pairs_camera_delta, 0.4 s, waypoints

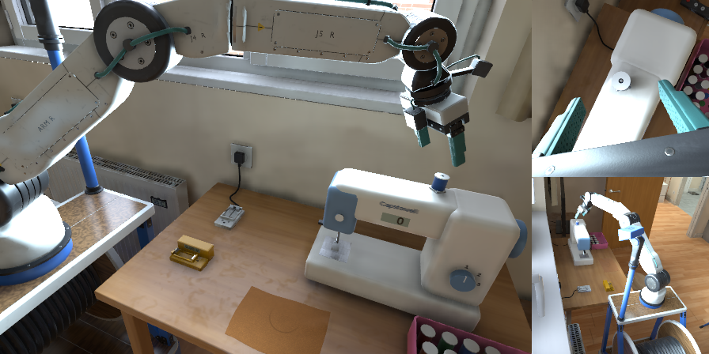R 340 -55 596, 45 72 53, 24 48 -85, 82. Camera 611, 4 -87 -49

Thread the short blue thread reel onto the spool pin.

position x=-35 y=-16 z=-19 rotation rx=+0.0 ry=-0.6 rz=+0.0 grip=+28
